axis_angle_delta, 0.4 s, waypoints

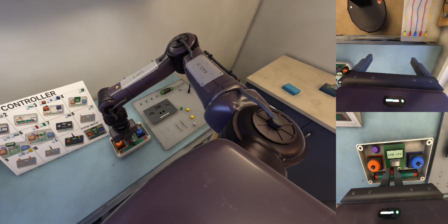R 455 -134 41, 0 0 -100, -17 -99 0, 11. L 337 280 232, 0 0 -100, 24 97 0, 110. Base. Head -46 52. Camera 107 -53 651, 43 -45 -78, -72 -70 0

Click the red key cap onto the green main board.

right position: -0.1 -0.1 -0.9; rotation: 0.00 0.97 -0.22 0.1; gripper: 0.0
left position: 0.0 0.0 0.0
base: 0.0 0.0 0.0
